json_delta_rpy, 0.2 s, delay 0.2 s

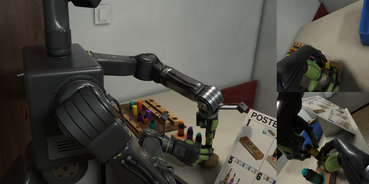R 529 28 822, 95 12 -27, 12 -99 0, 17, tips 15 30 124, 23 62 126, 6 62 125, -10 43 56, -22 42 51. L 534 29 872, 1 1 -100, -59 -81 -2, 17, tips 15 -30 124, 24 -61 125, 6 -63 125, -10 -43 56, -22 -42 51. Base. Camera -63 -747 1405, 35 87 -36, 93 -37 2

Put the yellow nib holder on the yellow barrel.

{"right": {"position": {"x": -0.2, "y": 0.3, "z": 0.1}, "grip": 0.02}, "left": {"position": {"x": -0.6, "y": 0.5, "z": -0.2}, "rotation": {"roll": -0.1, "pitch": 0.0, "yaw": -22.8}, "grip": 0.02}}
